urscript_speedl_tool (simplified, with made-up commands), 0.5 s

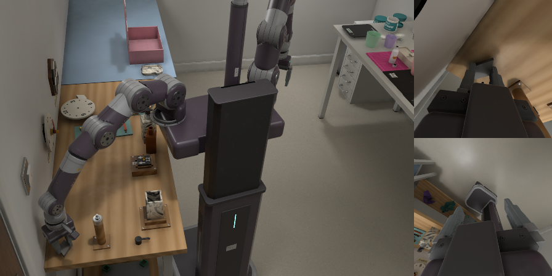R 354 1059 1671, 0 100 0, 93 0 -37, 94. L -444 1314 942, 0 100 1, 74 -1 68, 35. Base. Camera 1336, 3 64 76, 100 -5 0

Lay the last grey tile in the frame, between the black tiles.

right: speedl(in_tool([0.000, -0.001, 0.000, 0.00, 0.00, 0.00]), a=5)
right: rq_move(0)
left: speedl(in_tool([0.032, 0.043, -0.106, 0.00, 0.00, 0.02]), a=5)
left: rq_move(182)
set_base([0.000, 0.000, 0.000])
